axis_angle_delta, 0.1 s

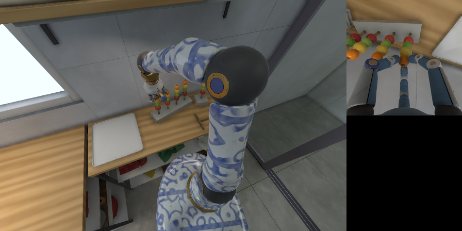R 506 187 202, 29 -2 -96, 0 100 -2, 22, tips 0 -20 146, 16 9 146, -16 9 147. Base. Camera 13 144 698, 58 -6 -81, -10 -99 0

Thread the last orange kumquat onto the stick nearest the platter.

position: -0.2 -0.4 2.5; gripper: 2.6; thumb: 0.0 -0.2 0.0; index: 0.2 0.1 0.0; middle: -0.2 0.1 -0.1
base: 0.0 0.0 0.0
